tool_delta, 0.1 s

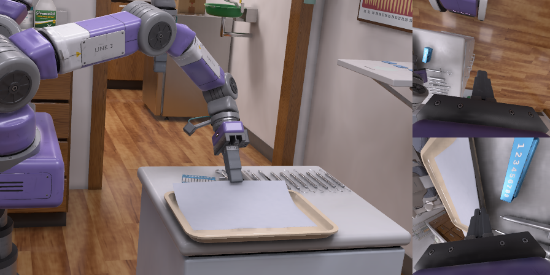R 109 482 1428, 22 79 -58, -22 62 76, 1. L -96 290 1701, 0 100 0, -28 0 96, 0. Camera 1308, 2 26 96, 100 -9 0

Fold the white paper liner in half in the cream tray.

R500476496488500501499 L498486504504500499501
